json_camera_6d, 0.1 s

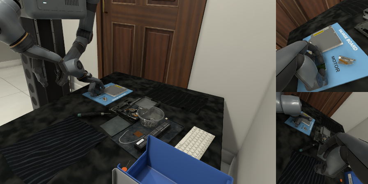R -298 -37 574, -6 90 44, 75 -25 62, 27, tips 17 25 124, 26 69 125, 6 69 125, -15 69 121. L -233 20 962, 11 93 35, -46 36 -81, 6, tips 17 -30 107, 25 -60 109, 6 -44 69, -13 -41 62. Base. Camera 960, 7 -90 -44
{"right": {"position": [-0.298, -0.037, 0.574], "rotation": [-0.662, -0.364, 0.655, 0.747, -0.248, 0.617], "gripper": 0.027, "thumb": [0.017, 0.025, 0.124], "index": [0.026, 0.069, 0.125], "middle": [0.006, 0.069, 0.125], "ring": [-0.015, 0.069, 0.121]}, "left": {"position": [-0.233, 0.020, 0.962], "rotation": [0.883, 0.073, -0.464, -0.456, 0.364, -0.812], "gripper": 0.006, "thumb": [0.017, -0.030, 0.107], "index": [0.025, -0.060, 0.109], "middle": [0.006, -0.044, 0.069], "ring": [-0.013, -0.041, 0.062]}, "base": [0.000, 0.000, 0.000]}

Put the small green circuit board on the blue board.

{"right": {"position": [-0.298, -0.037, 0.574], "rotation": [-0.662, -0.364, 0.655, 0.747, -0.248, 0.617], "gripper": 0.027, "thumb": [0.017, 0.025, 0.124], "index": [0.025, 0.069, 0.125], "middle": [0.006, 0.069, 0.125], "ring": [-0.014, 0.069, 0.121]}, "left": {"position": [-0.233, 0.020, 0.962], "rotation": [0.883, 0.073, -0.464, -0.456, 0.364, -0.812], "gripper": 0.007, "thumb": [0.017, -0.028, 0.107], "index": [0.025, -0.062, 0.109], "middle": [0.006, -0.044, 0.069], "ring": [-0.013, -0.041, 0.062]}, "base": [0.000, 0.000, 0.000]}
